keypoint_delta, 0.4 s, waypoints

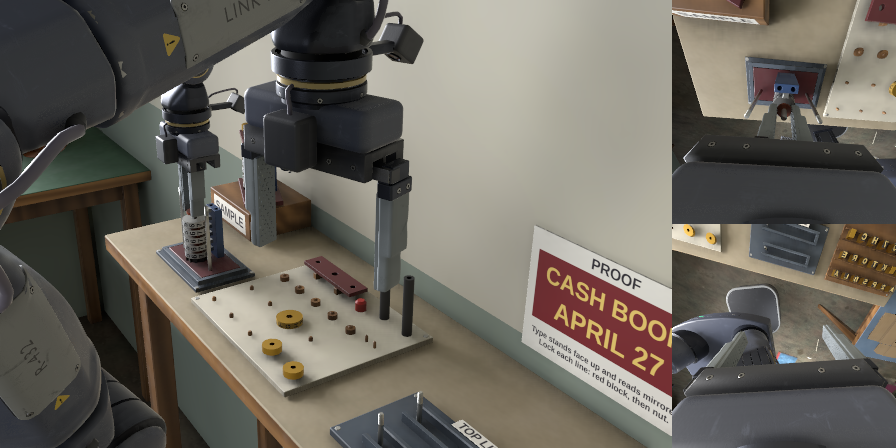R -10 267 555, 0 100 0, 78 0 -62, 110. L -214 471 1129, 0 100 0, 54 0 -84, 20. Camera 567, 0 41 91, 100 0 0

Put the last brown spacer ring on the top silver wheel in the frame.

R500500500500500500500500500 L500508499514500480486499522
